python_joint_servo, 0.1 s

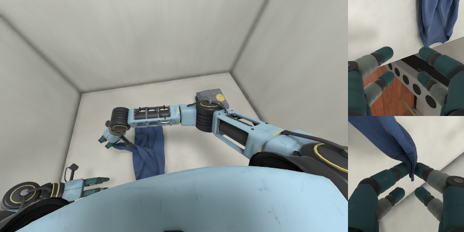R joints 55 -8 -86 78 54 -59 -47, 353 249 934, 5 53 -85, -68 64 35, 0, tips 19 -1 131, 19 15 131, -19 20 131, -19 -9 131. L joints -60 25 35 130 -100 87 -101, 165 291 900, 0 -62 -79, 1 -79 62, 30, tips 19 23 131, 19 -23 131, -19 -24 131, -19 24 131. Torso joints 797. Base. Camera 117 -10 1480, 49 -10 -87, -19 -98 0
right.servo_j([0.959, -0.140, -1.504, 1.367, 0.940, -1.028, -0.826])
right.gripper.move(0.000)
right.move_thumb(0.019, -0.001, 0.131)
right.move_index(0.019, 0.015, 0.131)
right.move_middle(-0.019, 0.020, 0.131)
right.move_ring(-0.019, -0.009, 0.131)
left.servo_j([-1.049, 0.432, 0.616, 2.268, -1.738, 1.522, -1.770])
left.gripper.move(0.030)
left.move_thumb(0.019, 0.023, 0.131)
left.move_index(0.019, -0.023, 0.131)
left.move_middle(-0.019, -0.024, 0.131)
left.move_ring(-0.019, 0.024, 0.131)
torso.move(0.797)
base.move(0.000, 0.000, 0.000)

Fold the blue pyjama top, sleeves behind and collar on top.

right.servo_j([0.988, -0.086, -1.489, 1.494, 0.903, -1.144, -0.674])
right.move_thumb(0.018, 0.028, 0.109)
right.move_index(0.019, -0.031, 0.095)
right.move_ring(-0.019, -0.010, 0.131)
left.move_thumb(0.019, 0.024, 0.131)
